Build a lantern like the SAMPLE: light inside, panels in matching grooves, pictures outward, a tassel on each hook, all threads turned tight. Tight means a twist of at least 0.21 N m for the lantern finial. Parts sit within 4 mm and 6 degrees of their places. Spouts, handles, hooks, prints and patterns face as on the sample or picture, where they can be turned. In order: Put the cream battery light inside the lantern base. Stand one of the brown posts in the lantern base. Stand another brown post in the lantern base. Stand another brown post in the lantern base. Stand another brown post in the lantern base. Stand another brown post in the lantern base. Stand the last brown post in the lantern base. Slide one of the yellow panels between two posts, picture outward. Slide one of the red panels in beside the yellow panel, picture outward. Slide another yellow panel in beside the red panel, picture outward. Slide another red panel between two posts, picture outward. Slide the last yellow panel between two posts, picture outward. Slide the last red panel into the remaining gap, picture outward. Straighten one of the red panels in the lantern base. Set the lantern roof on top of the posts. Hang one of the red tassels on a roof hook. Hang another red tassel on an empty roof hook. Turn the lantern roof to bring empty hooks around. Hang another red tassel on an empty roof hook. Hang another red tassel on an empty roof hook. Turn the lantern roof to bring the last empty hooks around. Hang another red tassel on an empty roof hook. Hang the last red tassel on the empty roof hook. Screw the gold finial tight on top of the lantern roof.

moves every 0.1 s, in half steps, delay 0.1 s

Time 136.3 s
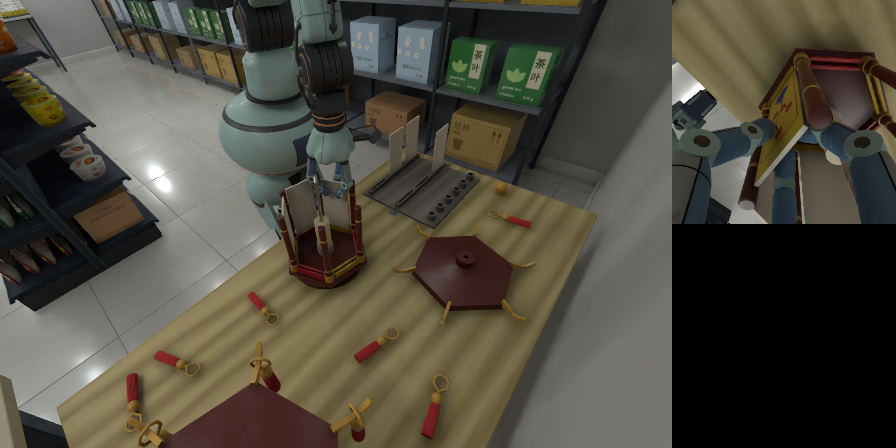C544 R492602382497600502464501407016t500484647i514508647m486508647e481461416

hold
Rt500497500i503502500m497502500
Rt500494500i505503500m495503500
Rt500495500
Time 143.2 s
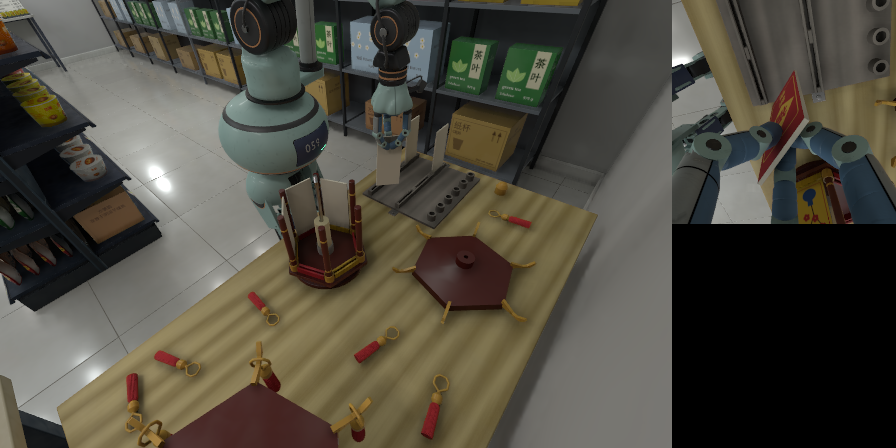C544 R525598416500600502492502400001t500490647i506505646m494505646e494457436

R466490408500576500500
R466490410500576502500t500514493i487487490m512488490
R468492410500576502500
R468492410500576500500
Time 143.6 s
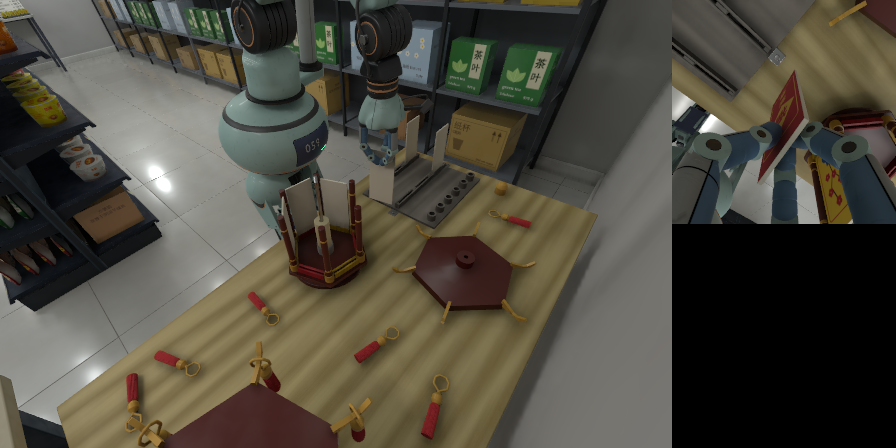C544 R518596396501600503437503422001t500490647i506504646m494504646e489458427

R466490410500576500500
R467492416498572500500
R471494423498566502500
R475500441500550502500
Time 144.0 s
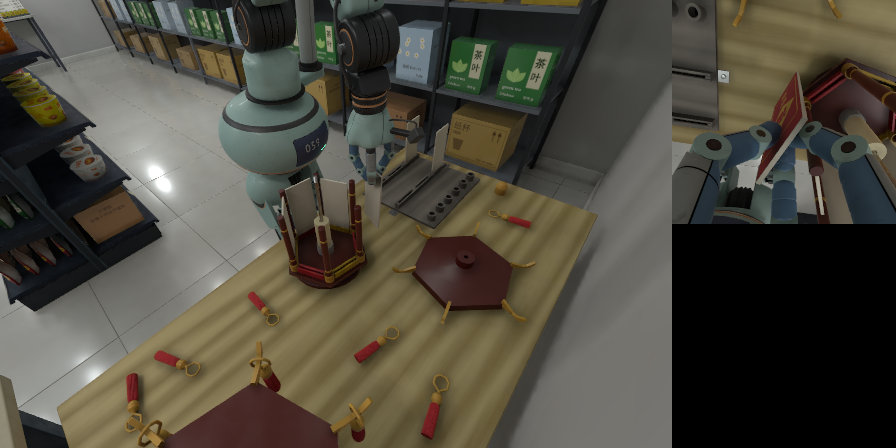C544 R510594376503600502405503468001t500490647i506504646m494504646e484461419

R478514463500530500500
R485516482498514500500t500515492i488487490m511489491
R493510495
R500502500
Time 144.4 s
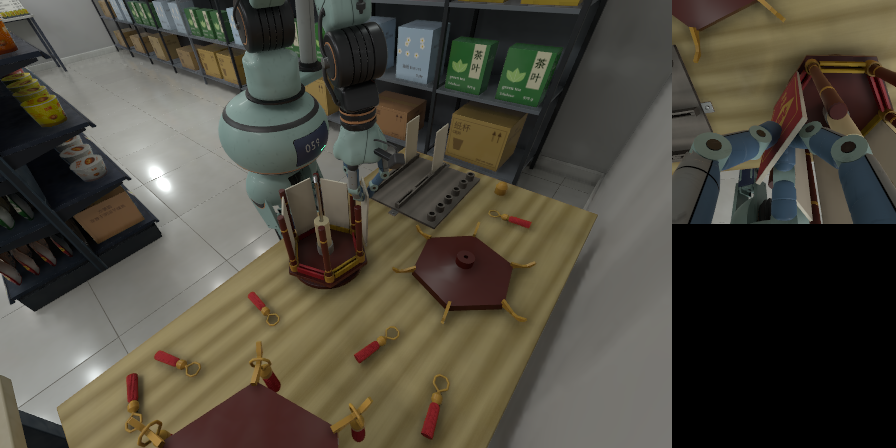C544 R506596369503600501401503488001t500490647i506504646m493504646e484463415

hold
hold
R490504499497500496500
R482508501497500494500
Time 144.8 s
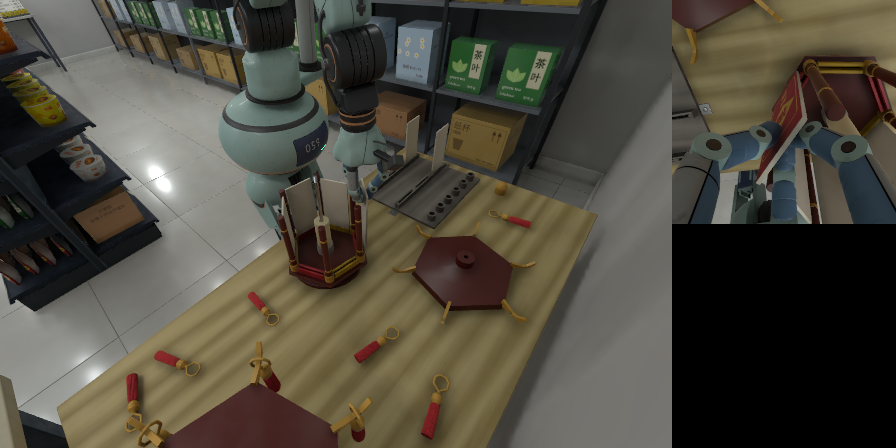C544 R506596369503600501401503488001t500490647i506504646m493504646e483463415

R478506499i489486491m510489492
R482502499
R490500499i485491490m515491489
hold
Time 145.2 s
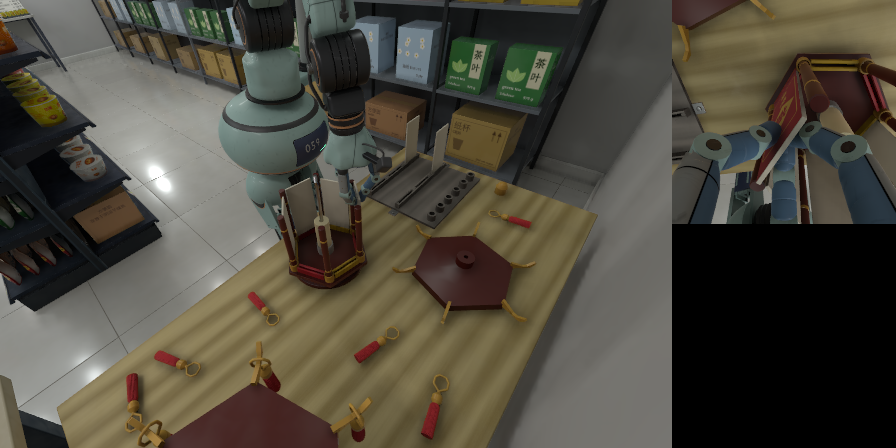C544 R502597369505600500401505488001t500489647i506504646m493504646e481462414

hold
R498504500498500498500
R498506500
R498510500
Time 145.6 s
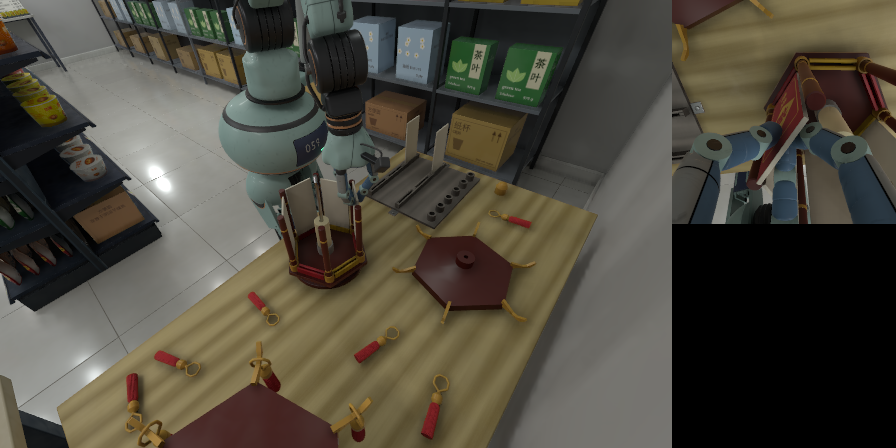C544 R502598369506600499401506488001t500490647i506505646m494505646e481463414

R498514500
R500516500500498500500
R500516500498496500500
R500512500498494500500
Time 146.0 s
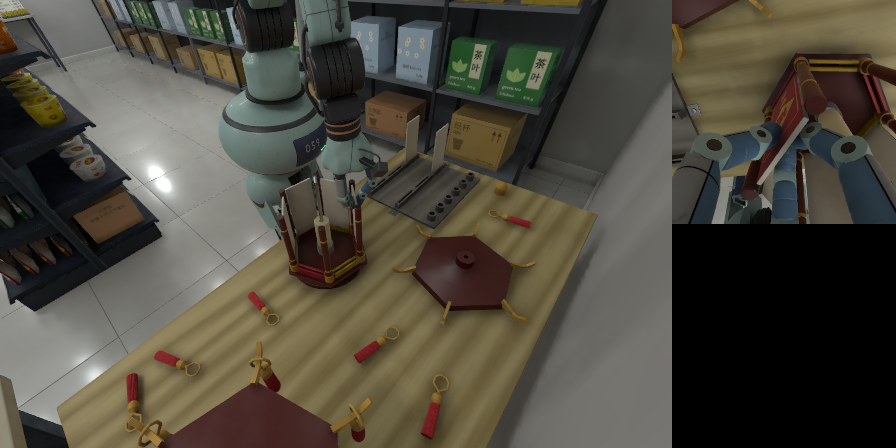C544 R502601369506600499401506487001t500490647i506505646m494505646e482464412

R500508500500492500500
R500504500
R500504500
hold
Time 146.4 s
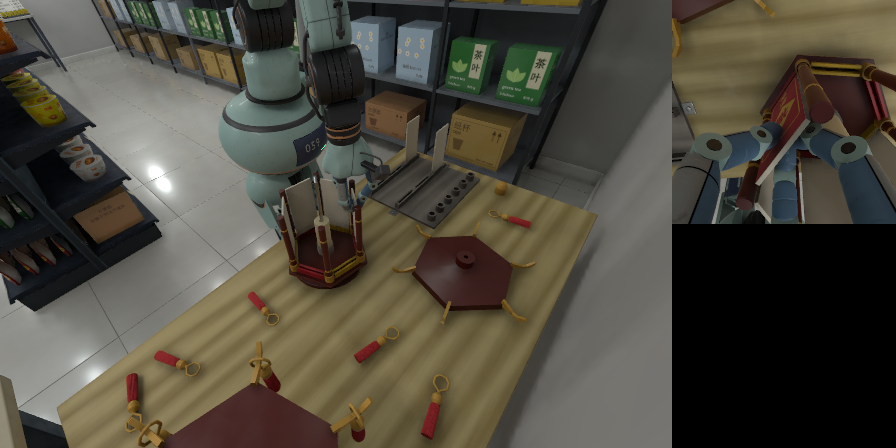C544 R502602369506600499402506483001t500490647i506505646m493505646e482465411

hold
Rt500507497i493494495m508495495
Rt500499500i499500500m501500500
Rt500498500i502501500m498501500
Rt500496500i503502500m496502500
Rt500494500i507503500m494503500
Rt500494499i508503500
Rt500497499
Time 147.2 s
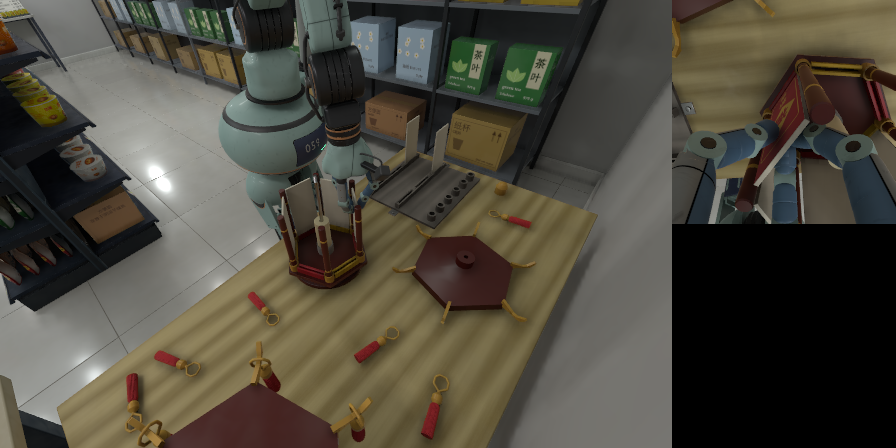C544 R502603369506600499402506483011t500485647i510507646m489507646e482465411

Rt500500499i503501501
Rt500501500m499500500
hold
R498500500i499499500
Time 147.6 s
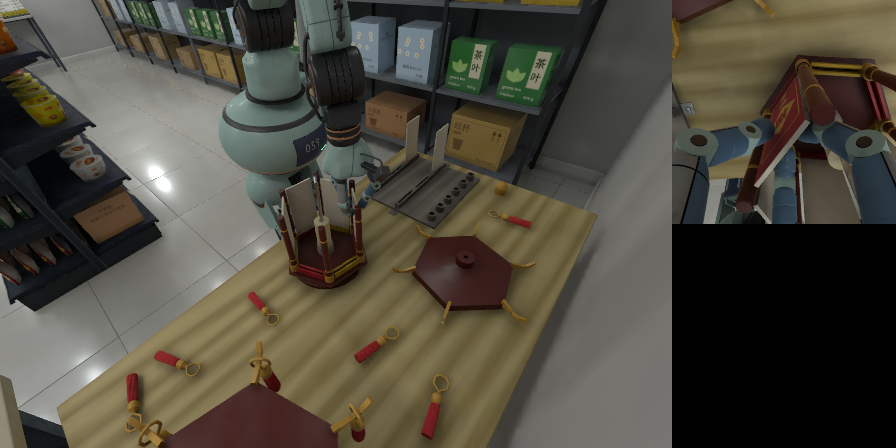C544 R502603369506600499402506483017t500483646i515509647m487508647e482465411

R498500500500504500500
R498500500500506500500
hold
hold
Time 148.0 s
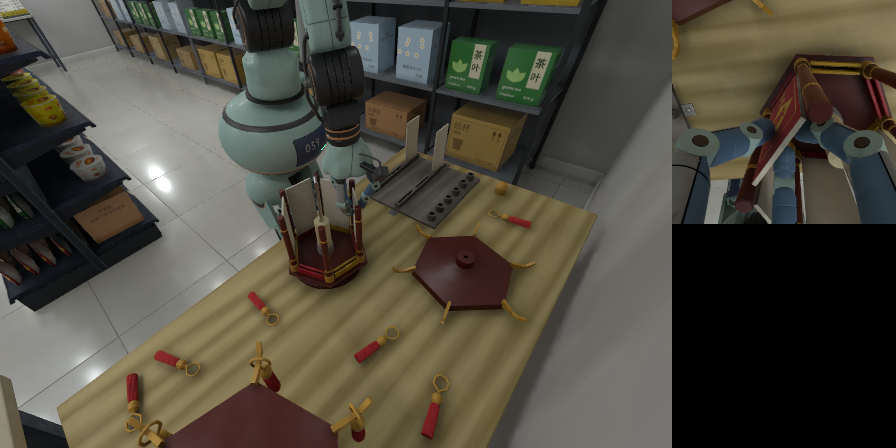C544 R501603369506600499401506485016t500483646i514508647m486508647e482465411

Rt500495500i505503500m494503500
hold
hold
Rm498501500
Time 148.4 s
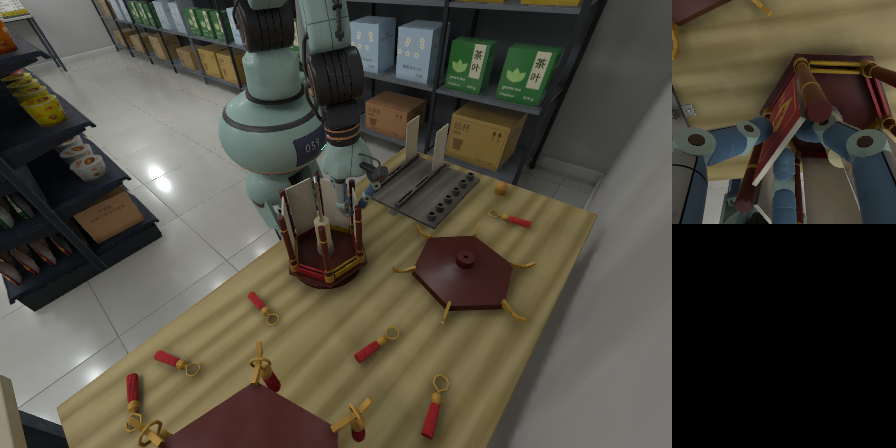C544 R501603369506600499401506485025t500479646i517510647m482510647e482465411

hold
R500498500
R498492498
R498484498
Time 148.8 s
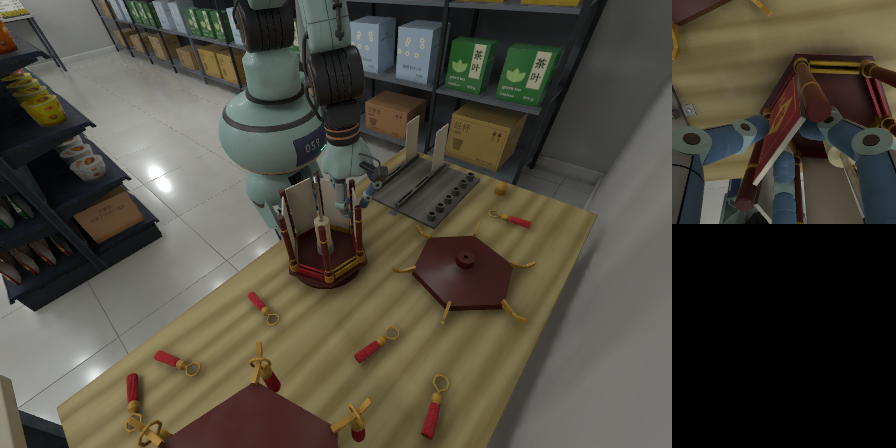C544 R501602369506600498401506485027t500479646i519511647m481511647e482465412

R498478500
R500468502
R502460502
R507456507500494500500
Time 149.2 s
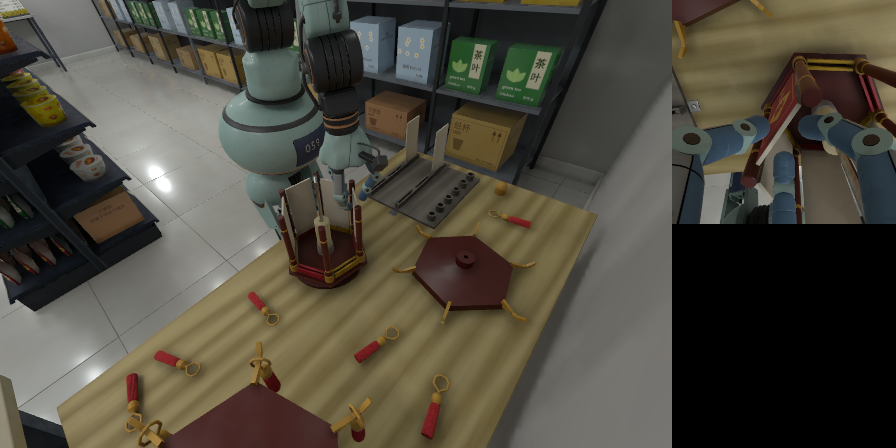C544 R501595369506600498401506485027t500479646i519511647m481511647e480461416

R514460516500484500500
R532466538500468502500
R551472559500452502500
R561476572500440502500
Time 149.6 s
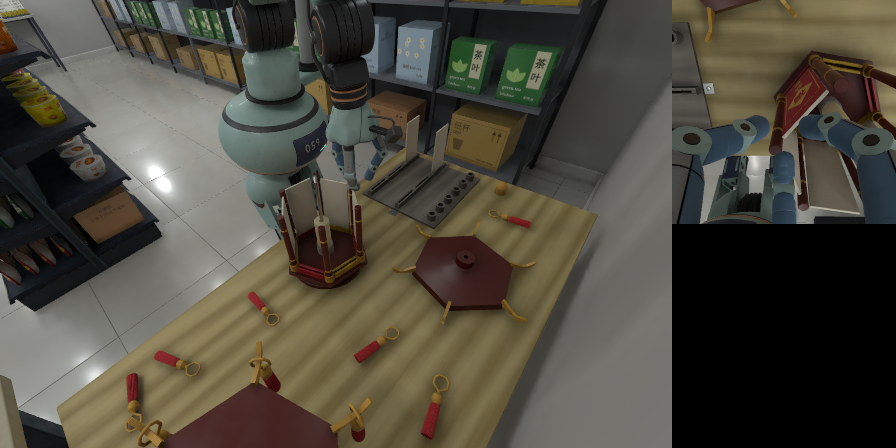C544 R508587377505600499407505463027t500479646i519511647m481511647e481456425

R566480575502436502500
R566488577502434502500
R568496577500434500500
R566506577500436500500
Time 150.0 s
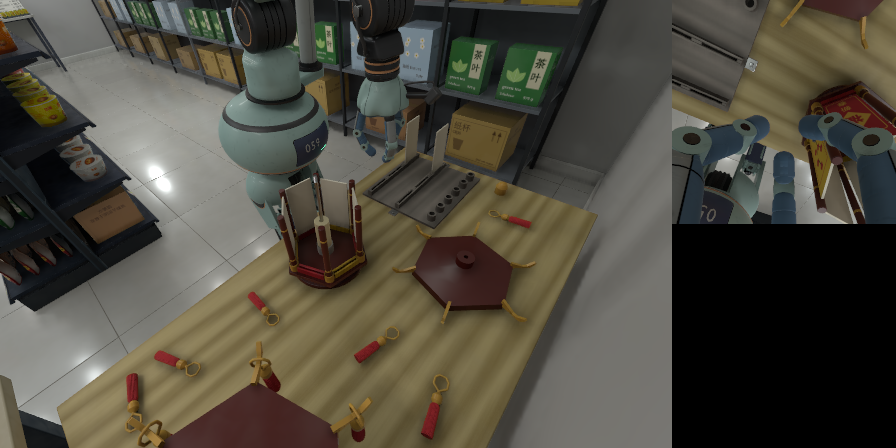C544 R522584394503600501436503423027t500478646i519511647m481511647e485453434

R566512577500436500500
R568516577500436500500
R566516577500438500500
R566518579500436500500
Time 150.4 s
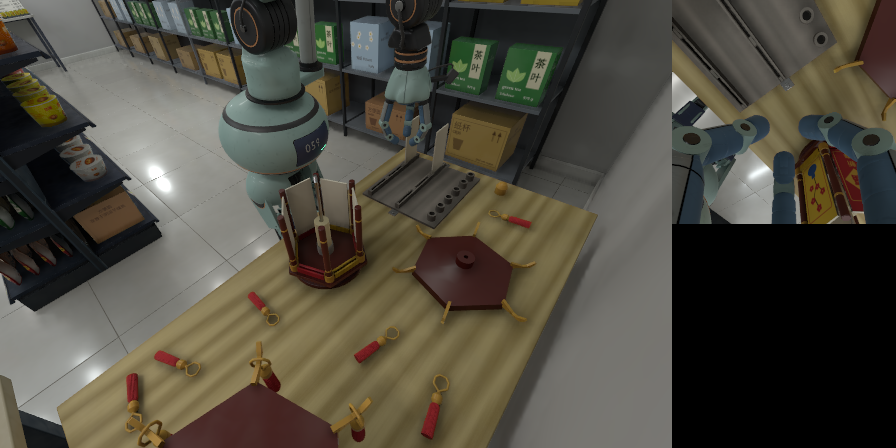C544 R537587411501600502480502402027t500478646i519511647m481511647e493455439

R566516577500436500500
R568516577500436500500
R566516577500438500500
R566516577500438498500
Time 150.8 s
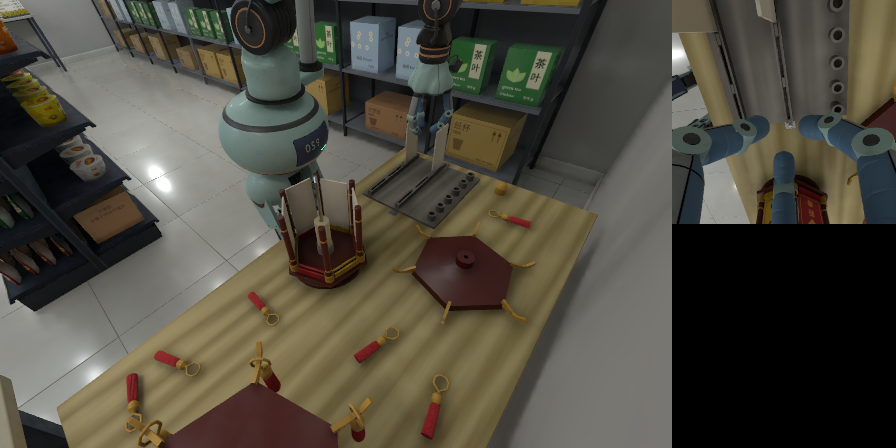C544 R551591428500600501528501404027t500478646i519511647m481511647e503458445

R566516575500438498500
R561516572500442498500
R554514563500448498500
R539516545500462498500
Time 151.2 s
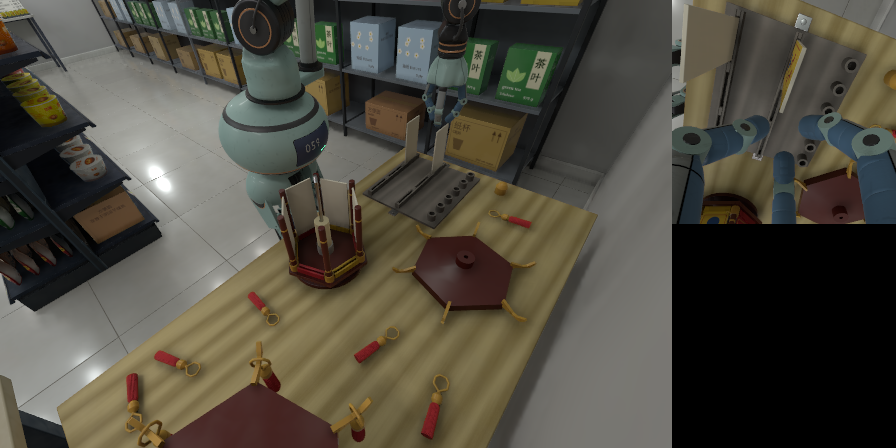C544 R565594443500600500567500425027t500478646i519511647m481511647e512463452

R522516525502478500500
R510510511502490500500
hold
hold
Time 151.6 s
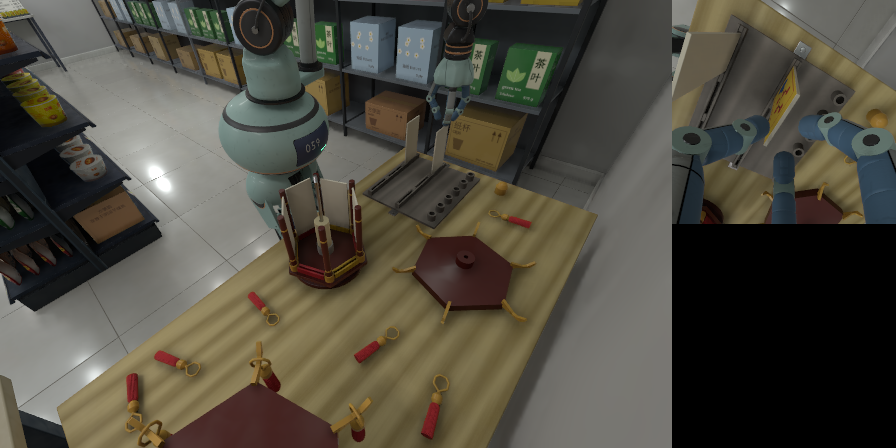C544 R568596447500600500574500433027t500478646i519511647m481511647e515465453

hold
R500512498500502500500
R501526496
R501536496
R501540496
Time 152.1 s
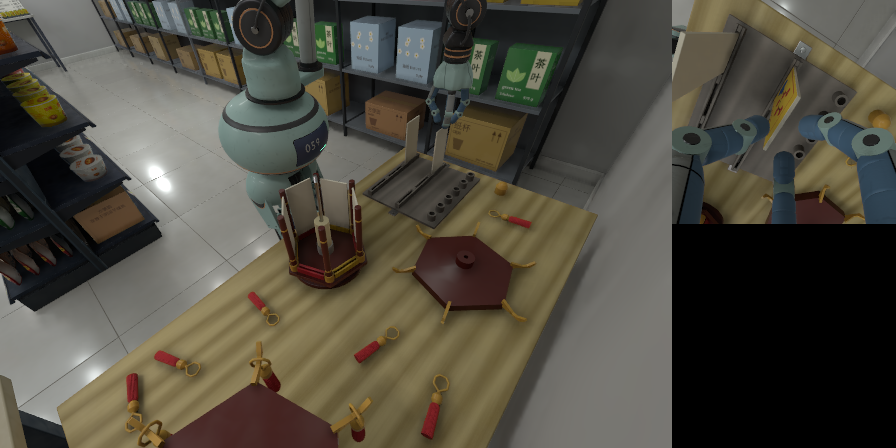C544 R568600446500600500573500432027t500478646i519511647m481511647e518468453

R502540498
R502534498
R500520500
R500506500
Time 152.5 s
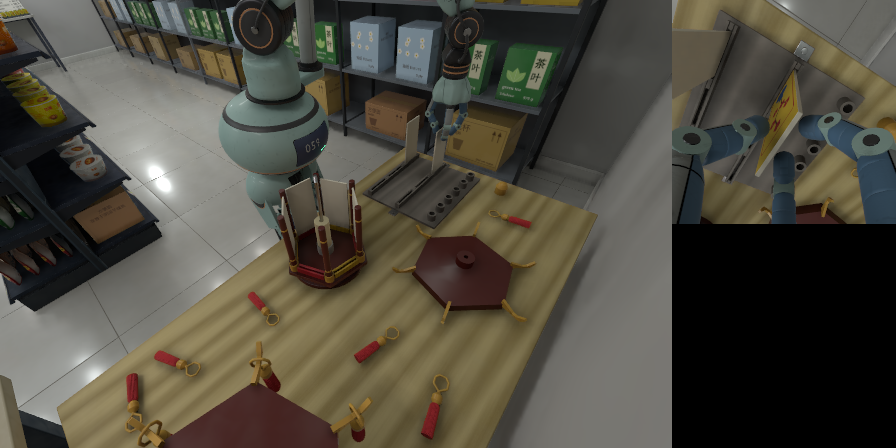C544 R568608446500600500573500432027t500478646i519511647m481511647e522472452

hold
hold
Rt500504500i495497500m504498500
hold
Rt500504500m504498500
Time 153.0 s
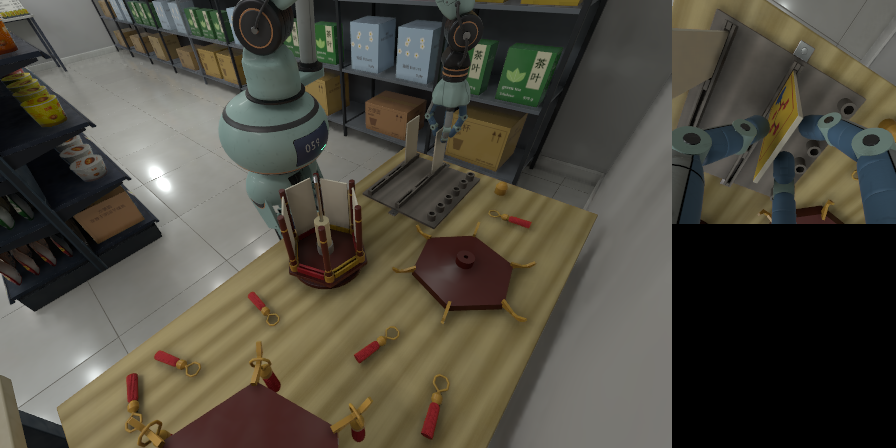C544 R569608446500600500573500432024t500480646i517510647m482510647e522472452

Rt500504501i495497500m504497500
Rt500504501i495497500m504497500
Rt500505500i495497500m504497500
Rt500506500i495497500m505497500
